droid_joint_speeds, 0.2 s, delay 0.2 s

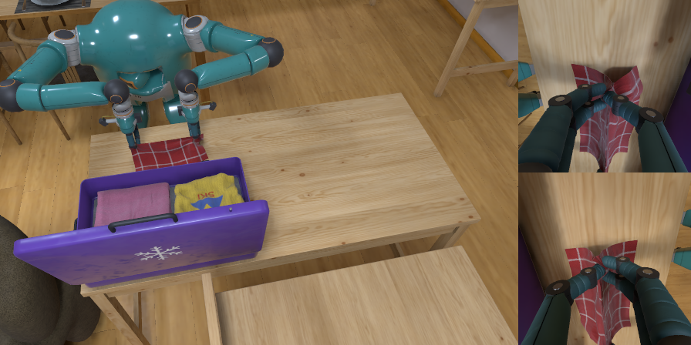R joints 124 52 -75 111 -78 91 87, 438 -45 76, -3 -1 -100, -100 0 3, 0, tips 0 -7 144, 12 4 146, -12 3 146. L joints 117 73 -71 122 -78 91 76, 435 162 76, -2 0 -100, 100 0 -2, 0, tips 0 7 145, 12 -6 146, -12 -4 146. Torso joints 327. Base. Camera 1424 168 1097, -60 14 -79, 21 98 1

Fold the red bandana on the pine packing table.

[0.11, 0.03, 0.09, -0.02, 0.17, 0.11, 0.00, 1.00, 0.000, 0.000, 0.000, 0.000, 0.000, 0.000, 0.000, 0.000, 0.000, 0.12, 0.02, 0.10, -0.03, 0.19, 0.14, 0.02, 1.00, 0.000, 0.000, 0.000, 0.000, 0.000, 0.000, 0.000, 0.000, 0.000, 0.000, 0.000, 0.000, 0.00]
